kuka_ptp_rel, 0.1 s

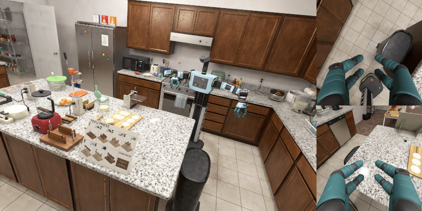R joints 77 62 -59 119 -101 58 -72, 542 -129 358, 62 53 -58, 65 -76 1, 25, tips 18 -21 131, 19 21 131, -19 20 131, -19 -20 131. L joints 96 64 -79 53 -107 93 -59, 536 603 283, 18 19 -97, 71 -70 -1, 25, tips 19 20 131, 19 -21 131, -19 -20 131, -19 20 131. Torso joints 824. Base. Camera 2165 717 964, -76 -49 -43, -58 81 12

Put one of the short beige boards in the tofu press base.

R: PTP_REL {A1 -0.06, A2 0.23, A3 0.07, A4 0.10, A5 0.14, A6 -0.10, A7 -0.09}
R: GRIP(25.4)
L: PTP_REL {A1 0.03, A2 0.17, A3 0.01, A4 0.44, A5 -0.01, A6 0.11, A7 0.23}
L: GRIP(24.4)
SET_base({forward -1.1, left -3.6, turn_left 0.22})
